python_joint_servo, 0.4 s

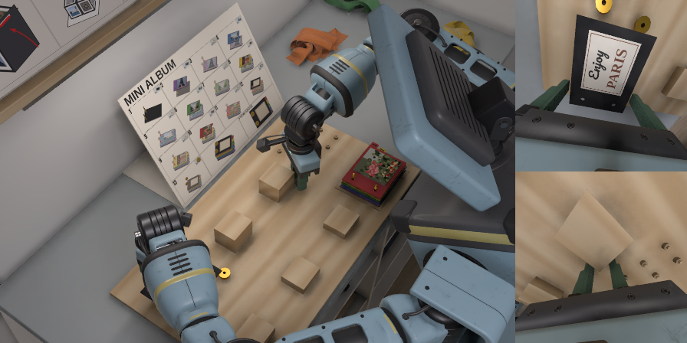R joints 133 13 -107 91 -80 76 20, 507 -19 28, 0 -1 -100, 82 -57 0, 27. L joints 126 61 -92 93 91 -92 -58, 541 396 69, 0 2 -100, -100 0 0, 110. Torso joints 328. Base. Camera 15 845 1224, 37 -53 -76, -82 -58 0
right.servo_j([2.316, 0.223, -1.873, 1.591, -1.393, 1.323, 0.351])
right.gripper.move(0.027)
left.servo_j([2.197, 1.064, -1.605, 1.620, 1.586, -1.601, -1.012])
left.gripper.move(0.110)
torso.move(0.328)
base.move(0.000, 0.000, 0.000)

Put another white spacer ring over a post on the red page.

right.servo_j([2.304, 0.221, -1.880, 1.587, -1.406, 1.311, 0.350])
left.servo_j([2.196, 1.064, -1.606, 1.619, 1.585, -1.598, -1.013])
left.gripper.move(0.099)
